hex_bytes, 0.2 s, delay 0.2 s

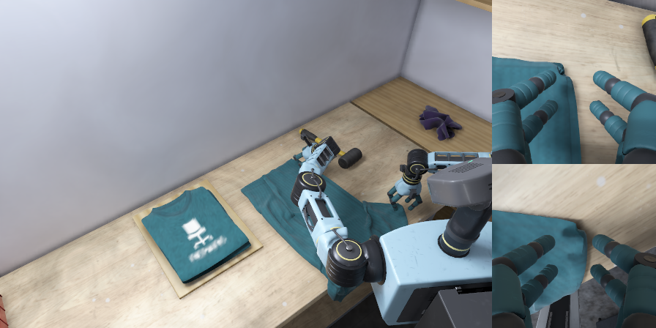R 533 1123 888, 1 100 0, 100 -1 0, 37, tips 18 -27 131, 19 26 131, -19 26 131, -19 -26 131. L 189 1115 1154, -33 74 58, 76 -16 63, 37, tips 19 27 131, 19 -26 132, -19 -26 131, -19 26 131. Base. Camera 2049, -3 71 71, 100 5 0

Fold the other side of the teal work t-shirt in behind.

8007FE846800800800AAC8008008008008008008008008008008008007C9803838800800800AC5800800800800800800800800800800800800800800800
